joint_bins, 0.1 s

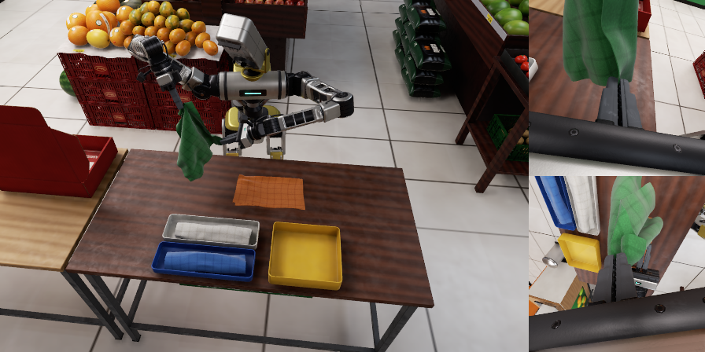R joints -4 131 37 93 -35 87 -70, 380 -263 422, 28 32 -90, -94 -10 -33, 2. L joints 106 27 -102 109 -33 23 -51, 361 -123 234, -12 -90 -41, -99 13 0, 2. Torso joints 338. Base. Camera 1448 -10 1159, -69 3 -72, 4 100 0

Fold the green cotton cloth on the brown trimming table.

127 128 126 129 128 129 131 7 138 129 125 125 128 139 133 4 128 128 128 128
